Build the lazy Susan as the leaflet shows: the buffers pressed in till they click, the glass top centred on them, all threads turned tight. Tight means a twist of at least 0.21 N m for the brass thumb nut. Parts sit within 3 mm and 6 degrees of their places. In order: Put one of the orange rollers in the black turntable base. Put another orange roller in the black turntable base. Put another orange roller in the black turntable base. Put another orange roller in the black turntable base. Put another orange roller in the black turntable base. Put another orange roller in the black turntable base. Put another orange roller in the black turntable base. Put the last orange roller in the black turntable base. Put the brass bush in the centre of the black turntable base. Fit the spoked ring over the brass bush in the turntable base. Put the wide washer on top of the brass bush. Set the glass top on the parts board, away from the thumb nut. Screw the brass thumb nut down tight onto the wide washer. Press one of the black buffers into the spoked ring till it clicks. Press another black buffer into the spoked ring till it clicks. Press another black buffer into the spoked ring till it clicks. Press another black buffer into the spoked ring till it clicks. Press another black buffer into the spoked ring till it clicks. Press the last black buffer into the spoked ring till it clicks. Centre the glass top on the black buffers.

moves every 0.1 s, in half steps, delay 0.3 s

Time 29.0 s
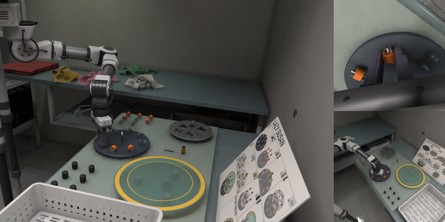C522 R444639495500600501447499585021e432567583

R500486500500498500505
R500462500
R507446514500490500500
R521440537500480500500
R536452561500474500500
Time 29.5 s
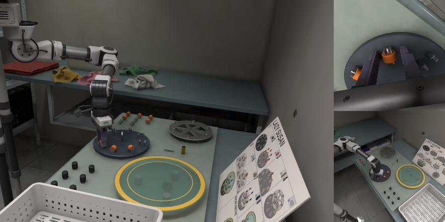C522 R444637495500600501447499585038e433565583

R545476578500474500500e462488559
R549494588500476500500e456498560
R551500590500476500500e454502558
R551500590500476500500
R551500590500478500500
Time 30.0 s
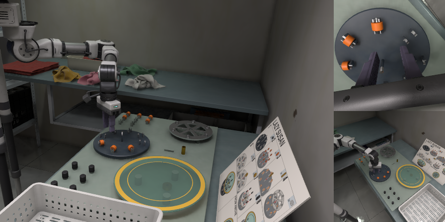C522 R452626509500600500432500573038e425560596

R553500590500478500500
R551500590500476500500
R551500590502476500500
R551500590502478498500
R551500588500478498500
